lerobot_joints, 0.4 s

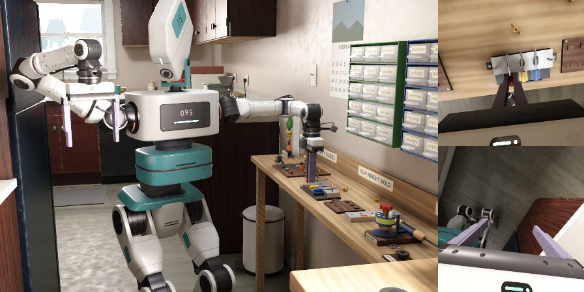R joints 19 122 9 116 -49 101 -153, 281 -383 277, 0 0 -100, 0 -100 0, 128. L joints 118 93 -116 119 -90 92 -86, 335 436 50, 0 0 -100, 93 -37 0, 13. Torso joints 238. Base. Camera 1605 -787 510, -83 53 -19, 54 84 -1
{"right_j1.pos": 19.2, "right_j2.pos": 121.6, "right_j3.pos": 9.4, "right_j4.pos": 116.0, "right_j5.pos": -49.0, "right_j6.pos": 101.1, "right_j7.pos": -152.7, "right_grip.pos": 100, "left_j1.pos": 117.7, "left_j2.pos": 92.8, "left_j3.pos": -115.7, "left_j4.pos": 118.8, "left_j5.pos": -90.1, "left_j6.pos": 92.1, "left_j7.pos": -85.5, "left_grip.pos": 10, "t1.pos": 237.9, "forward.pos": 0.0, "left.pos": 0.0, "turn_left.pos": 0.0}

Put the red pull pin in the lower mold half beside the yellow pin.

{"right_j1.pos": 19.1, "right_j2.pos": 121.6, "right_j3.pos": 9.4, "right_j4.pos": 116.0, "right_j5.pos": -48.9, "right_j6.pos": 101.1, "right_j7.pos": -152.7, "right_grip.pos": 100, "left_j1.pos": 116.6, "left_j2.pos": 92.7, "left_j3.pos": -116.4, "left_j4.pos": 118.8, "left_j5.pos": -90.9, "left_j6.pos": 90.5, "left_j7.pos": -86.0, "left_grip.pos": 7, "t1.pos": 237.8, "forward.pos": 0.0, "left.pos": 0.0, "turn_left.pos": 0.0}
